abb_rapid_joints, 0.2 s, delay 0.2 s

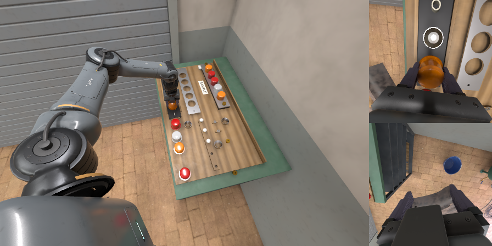R joints -35 132 16 130 -49 9 153, 362 -336 267, 0 0 -100, 0 -100 0, 94. L joints 75 66 -106 74 -58 -4 -18, 452 567 79, 4 11 -99, 89 -45 -1, 56. Torso joints 596. Base. Head 55 61. Camera 197 54 831, 27 40 -87, 82 -57 0
T_ROB_R: MoveAbsJ [-35.5,131.6,16.4,130.3,-49.3,9.4,152.9], vmax, fine, tool0;
T_ROB_R: g_MoveTo 94.0;
T_ROB_L: MoveAbsJ [74.5,66.4,-105.9,73.8,-58.0,-4.2,-18.1], vmax, fine, tool0;
T_ROB_L: g_MoveTo 55.5;
Set_torso [596.1];
Set_base [0.0,0.0,0.0];
Set_head [55.5,61.0];

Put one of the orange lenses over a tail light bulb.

T_ROB_L: MoveAbsJ [73.1,65.6,-106.1,72.8,-56.3,-4.6,-18.2], vmax, fine, tool0;
T_ROB_L: g_MoveTo 49.8;
